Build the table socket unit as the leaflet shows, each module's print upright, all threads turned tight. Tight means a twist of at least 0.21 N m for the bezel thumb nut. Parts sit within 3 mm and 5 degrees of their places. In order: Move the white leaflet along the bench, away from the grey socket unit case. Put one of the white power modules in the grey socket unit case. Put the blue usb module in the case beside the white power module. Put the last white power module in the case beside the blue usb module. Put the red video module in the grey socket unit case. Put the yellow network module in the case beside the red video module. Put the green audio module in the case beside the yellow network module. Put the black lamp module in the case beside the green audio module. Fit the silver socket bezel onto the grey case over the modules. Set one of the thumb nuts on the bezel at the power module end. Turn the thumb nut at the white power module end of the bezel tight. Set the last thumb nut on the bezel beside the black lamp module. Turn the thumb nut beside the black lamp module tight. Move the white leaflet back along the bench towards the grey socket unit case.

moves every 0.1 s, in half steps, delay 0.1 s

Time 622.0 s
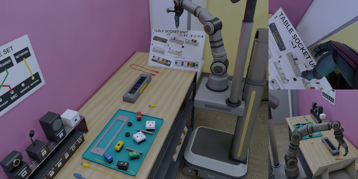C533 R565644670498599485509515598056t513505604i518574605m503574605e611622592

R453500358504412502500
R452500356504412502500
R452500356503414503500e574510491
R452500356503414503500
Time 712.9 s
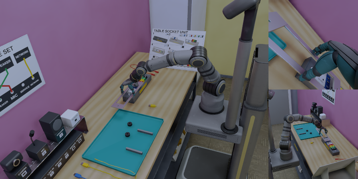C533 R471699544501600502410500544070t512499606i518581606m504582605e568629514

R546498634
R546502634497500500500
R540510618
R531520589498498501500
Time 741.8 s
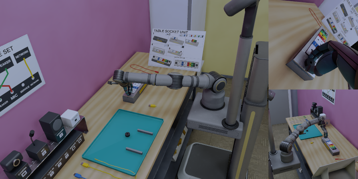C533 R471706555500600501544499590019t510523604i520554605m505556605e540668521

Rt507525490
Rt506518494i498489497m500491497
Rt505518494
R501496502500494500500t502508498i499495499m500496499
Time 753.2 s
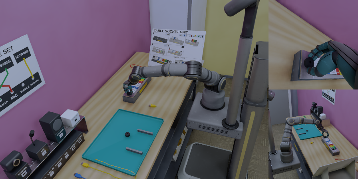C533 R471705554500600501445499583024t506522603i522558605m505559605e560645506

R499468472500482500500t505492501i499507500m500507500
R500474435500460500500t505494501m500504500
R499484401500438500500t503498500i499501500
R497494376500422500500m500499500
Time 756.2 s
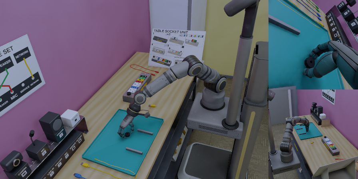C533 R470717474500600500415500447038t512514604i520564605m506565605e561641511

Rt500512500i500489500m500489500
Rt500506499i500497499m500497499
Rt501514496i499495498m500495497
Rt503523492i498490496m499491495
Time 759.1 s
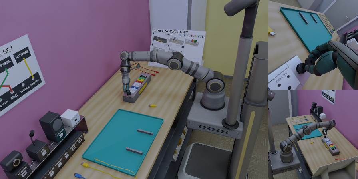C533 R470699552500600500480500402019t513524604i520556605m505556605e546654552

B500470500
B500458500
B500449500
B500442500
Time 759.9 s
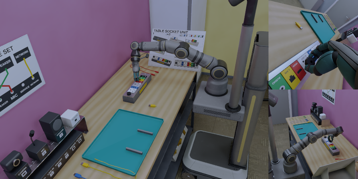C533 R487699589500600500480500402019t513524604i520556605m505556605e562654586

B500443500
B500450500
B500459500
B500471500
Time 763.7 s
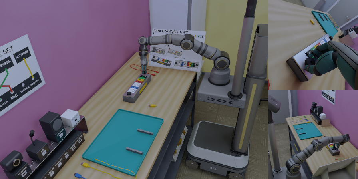C533 R500703616500600500480500402019t513524604i520555605m505556605e576654616

R500502503
R501504502
R501504502
hold
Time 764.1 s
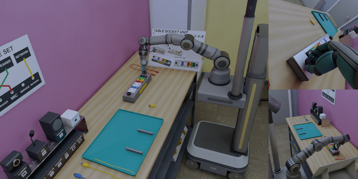C533 R500704616500600500480500402019t513524604i520555605m505556605e575654616

hold
R497500500
R497498497
R496498498
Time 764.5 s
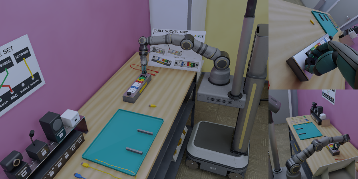C533 R500704616500600500480500402019t513524604i520555605m505556605e575654616

hold
hold
R502500499
R502502499
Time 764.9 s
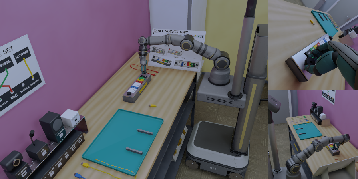C533 R499703615500600500480500402019t513524604i520555605m505556605e575655616

hold
R503502500
hold
R501502502
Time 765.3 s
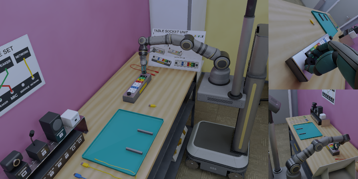C533 R499703615500600500480500402019t513524604i520555605m505556605e575654616

R500502503
R500504503
R498504501
hold
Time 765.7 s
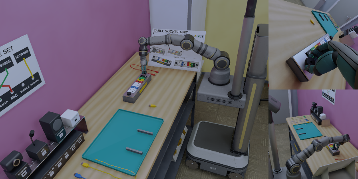C533 R500704615500600500480500402019t513524604i520555605m505556605e575654616

R500500500t501523491
hold
hold
R497502500
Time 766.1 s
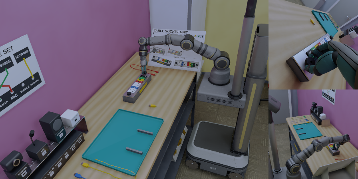C533 R500704615500600500480500402019t513524604i520555605m505556605e575654616

R497504500
R497506500
R497506500501502502500
R497506500501514502500
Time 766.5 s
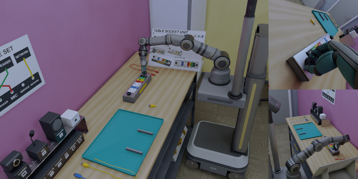C533 R499705615500600500480500402019t513523604i520555605m505555605e575655616

R499502498500530500500
R497502500500554500500
R497502500500576500500
R499502498500598500500t501525491m500492497
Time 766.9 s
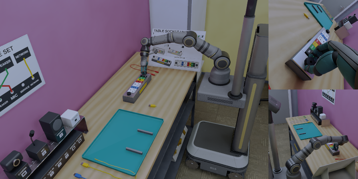C533 R499705615500600500458500409019t513523604i520555605m505554604e579648614

R499502498500614500500
R499502498500622500500e563436435
R499502498501622502500
R499504498501616502500
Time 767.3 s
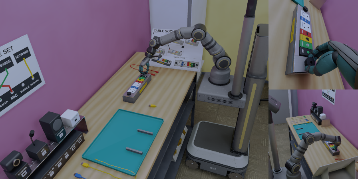C533 R500705615501600500408501460019t511522604i520554605m505554604e590634605

R497504500500610500500
R497504500500608500500e501518391
R497504500501602502500t507525491m500490497
R497500500503570503500
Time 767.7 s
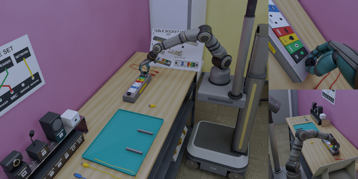C533 R500705615501600499405501530019t509523604i520553605m505555604e595632590

R498500501501534502500
R498502501
hold
hold
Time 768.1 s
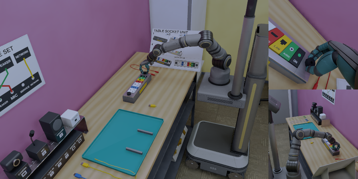C533 R499705615500600500414500550019t509523604i520553605m505555605e594636579

R498500501500492500500t504513496i499495498m500495498
R498498501500480500500t500499500i500499500m500499500
R498500501500458500500i500501500m500501500
R500500500499436498500t500499500i500502500m500502500
R500498500499412498500t500499500i500503500m500503500
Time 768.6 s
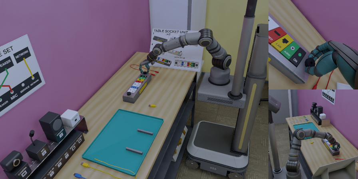C533 R499705615500600500410500543022t510521604i520554605m505556605e595634583

R500496503500396500500t500498500i500503500m500503500e495490596
R498494504500388503500t501495500i500505500m500505500
R498496504497384503500t502496500i500505500m500503500
R500496503497382500500t502498500m500502500
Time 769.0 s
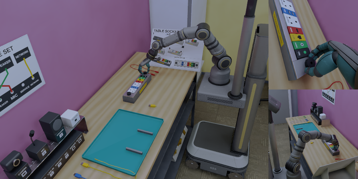C533 R499705615501600501402501478029t510518604i520558605m505560605e594631600

R500498503497380500500t502500500
R500500503497380500500
R501502504497388500500
R501502504499426498500
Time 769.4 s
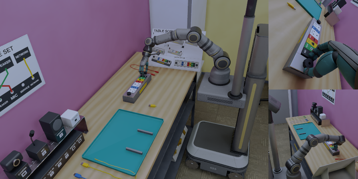C533 R499704615500600501445500416033t512516604i520562605m505562605e583642612

R503500503500466500500
hold
hold
hold
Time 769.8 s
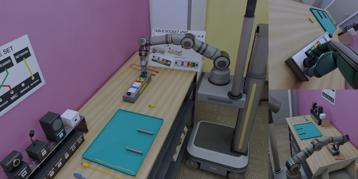C533 R499705615500600500476500403033t512516604i520562605m505562605e576652616

R510500487
R518500474
R518500466
R510500465499500498500t501503500
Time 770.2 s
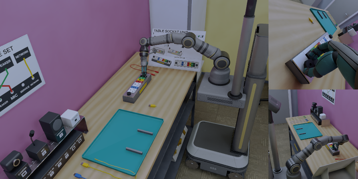C533 R500705613500600500475500403035t512514604i520562605m505562605e578649615

R497500466e499496480
R487498469t500508500e492508481
R478500477t498510499
R471500488t495511499
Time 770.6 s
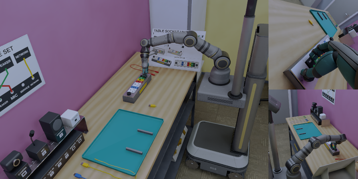C533 R501705608500600500475500403039t517510605i520562605m505562605e579647612

R467500502t492509499
R470500515t490505499
R481502527t493500500
R492500531t496498500
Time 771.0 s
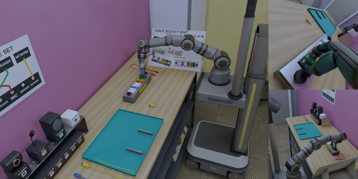C533 R496705607500600500475500403026t513523604i520562605m505562605e575654612

R503500531t499495501
R515500530t501494501
R524500522t502493501
R529498512t504493501
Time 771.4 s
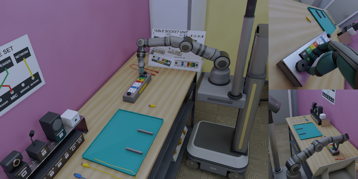C533 R496705612500600500475500403027t508522604i520562605m505562605e574657615

R530498498t506494501
R528498487t508497501
R522498476t508500500
R512498468t507503500
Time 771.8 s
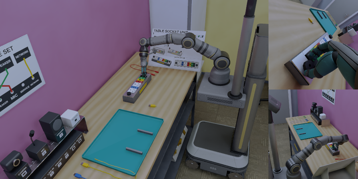C533 R500705613500600500475500403037t509512605i520562605m505562605e577650614

R500498466t505505500
R487498469t503507500
R477498480t500507499
R472500489t497507499
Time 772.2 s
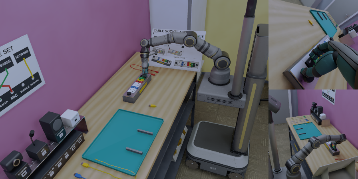C533 R501705607500600500475500403037t518512605i520562605m505562605e579648612

R470500502t495506499
R472500513t493503500
R481502527t491500500
R492502533t491497501
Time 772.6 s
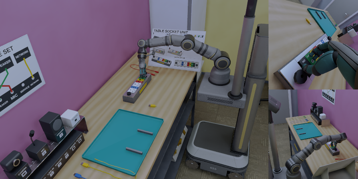C533 R497705606501600500475500403028t520521603i520562605m505562605e575654613

R503502534t492493501
R514502532t495490501
R524502525t499489501
R530500514t502489502
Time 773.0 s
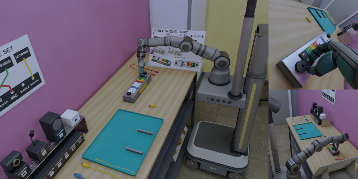C533 R495705611500600500475500403025t509524603i520562605m505562605e574657615

R530498498t504491501
R528498487t506495501
R520498477t506499501
R511500472t505503501
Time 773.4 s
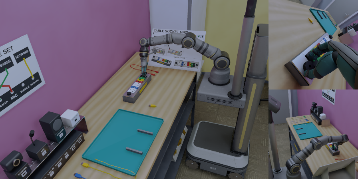C533 R500705612500600500475500403039t509510604i520562605m505562605e578650615

R498498470t504505500
R487498472t502508500
R477498480t500509499
R470498489t497510499
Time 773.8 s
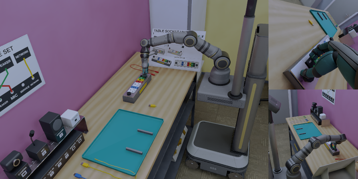C533 R501705607500600500475500403041t517509605i520562605m505562605e579647612

R469500503t494509499
R470500515t492506499
R481500527t491502499
R492502533t492498500
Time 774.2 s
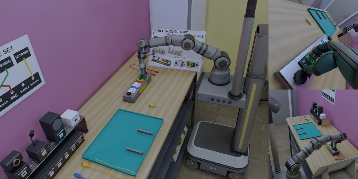C533 R497705606501600500475500403029t519521604i520562605m505562605e575654613

R503500534t494496501
R514500532t497492501
R524500532t499491502
R532500528t502490502
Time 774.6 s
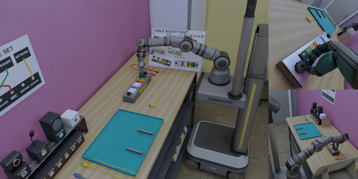C533 R495705611500600500475500403025t508524603i520562605m505562605e574657616

R525500520t505491501
Rt506495501
Rt504500500
Rt502503500
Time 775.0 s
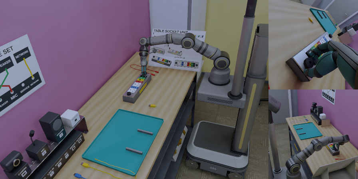C533 R500705615500600500475500403036t511514605i520562605m505562605e577652617

hold
R502498499
R508500485
R513500473
R514498467
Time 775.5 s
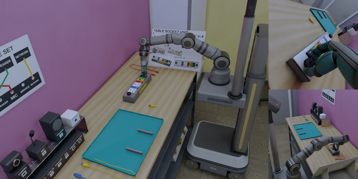C533 R500705615500600500475500403033t513516605i520562605m505562605e577651616

R508498467
R497498466t501505499
R487498469t500507499
R475498477t498509499
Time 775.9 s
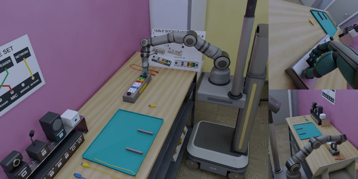C533 R502705610500600500475500403039t514511605i520562605m505562605e579647613

R468498488t495509499
R467500502t492508499
R472500516t491504499
R482500526t494501500
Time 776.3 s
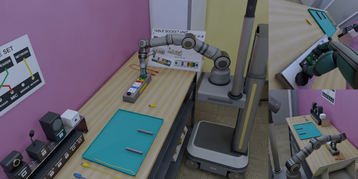C533 R497705606500600500475500403029t515520604i520562605m505562605e576652613

R492500531t497497500
R505500530t501495501
R515500530t503494501
R524498522
